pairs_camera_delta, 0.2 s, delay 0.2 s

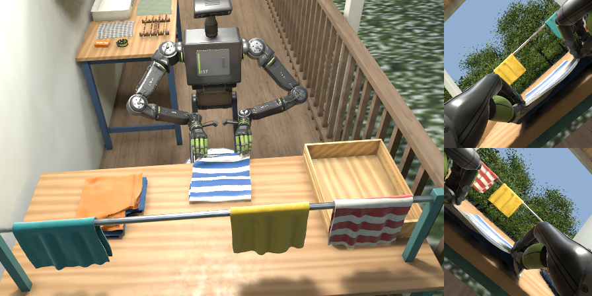R -84 32 1889, 10 98 -17, 19 -18 -96, 0, tips 15 45 123, 22 50 126, 4 49 126, -13 47 121, -27 49 109. L 87 19 1895, 2 99 -16, 16 15 98, 0, tips 13 -39 125, 21 -50 126, 2 -49 126, -12 -46 122, -28 -48 109. Base. Camera 2119, -3 -75 -66

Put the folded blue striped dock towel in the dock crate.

R: position x=-3 y=-5 z=-49 rotation rx=+5.8 ry=-0.3 rz=+0.1 thumb thumb_x=+5 thumb_y=+34 thumb_z=-20 index index_x=-4 index_y=-22 index_z=-11 middle middle_x=+1 middle_y=-12 middle_z=-7 ring ring_x=+0 ring_y=+0 ring_z=+0 little little_x=+0 little_y=+0 little_z=+0 | L: position x=-2 y=-4 z=-50 rotation rx=+5.6 ry=-0.4 rz=+0.2 thumb thumb_x=+7 thumb_y=-40 thumb_z=-22 index index_x=-3 index_y=+23 index_z=-12 middle middle_x=+4 middle_y=+11 middle_z=-6 ring ring_x=+0 ring_y=-1 ring_z=+0 little little_x=+0 little_y=-1 little_z=+0
